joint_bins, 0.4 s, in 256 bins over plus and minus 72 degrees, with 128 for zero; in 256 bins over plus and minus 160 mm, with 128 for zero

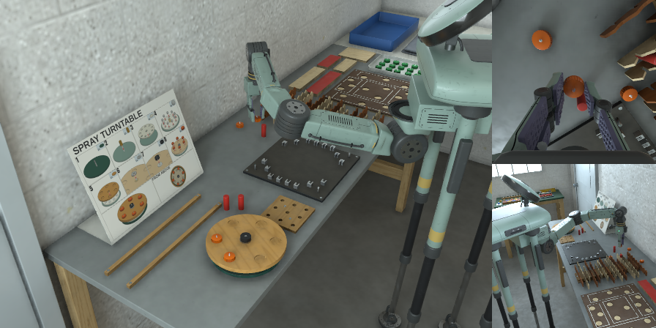R joints -15 102 80 83 -101 -102 -6, 723 -262 75, -1 0 -100, -90 -43 1, 28. Torso joints 605. Base. Camera 499 1400 992, 13 -82 -56, -99 -15 -1

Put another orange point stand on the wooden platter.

105 132 124 145 121 128 132 0 127 128 128 128
